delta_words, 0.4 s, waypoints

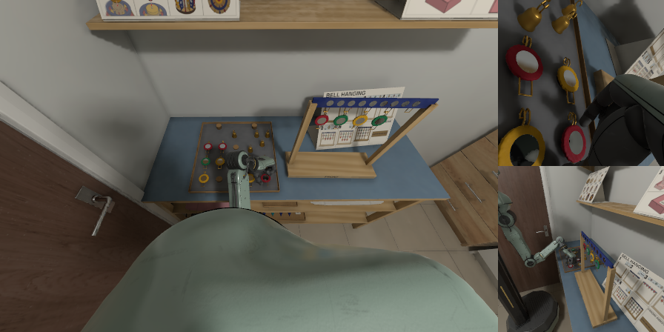R 83 723 401, 27 94 -22, 63 0 77, 39, tips 20 17 149, 20 96 150, 8 53 89, -14 49 79. Base. Camera 1550, 0 84 54, 100 0 0

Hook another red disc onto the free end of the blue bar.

R down 4 close 10t500506500i500490500m500499500r500500499 B500500500
